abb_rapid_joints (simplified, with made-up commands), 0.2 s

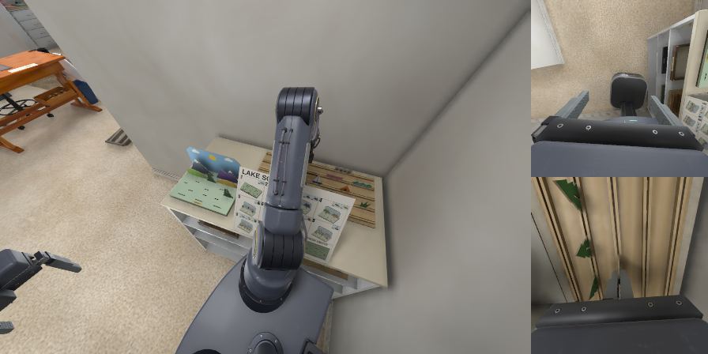R joints 57 31 -26 89 13 44 83, 173 -654 907, 0 0 -100, 21 -98 0, 2. L joints -30 16 -12 96 -16 76 23, 420 149 1153, 0 0 -100, 0 -100 0, 110. Torso joints 581. Base. Head -58 52. Camera 12 -66 1588, 33 -52 -79, -85 -53 0
T_ROB_R: MoveAbsJ [56.8,30.6,-26.3,88.8,12.6,44.0,82.5], v10, fine, tool0;
T_ROB_R: g_MoveTo 2.4;
T_ROB_L: MoveAbsJ [-29.7,16.0,-11.8,95.6,-16.3,75.8,23.1], v10, fine, tool0;
T_ROB_L: g_MoveTo 110.0;
Set_torso [581.2];
Set_base [0.0,0.0,0.0];
Set_head [-57.9,51.6];

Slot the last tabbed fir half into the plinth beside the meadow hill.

T_ROB_R: MoveAbsJ [53.6,27.4,-27.8,90.0,10.8,46.1,85.1], v150, fine, tool0;
T_ROB_R: g_MoveTo 0.4;
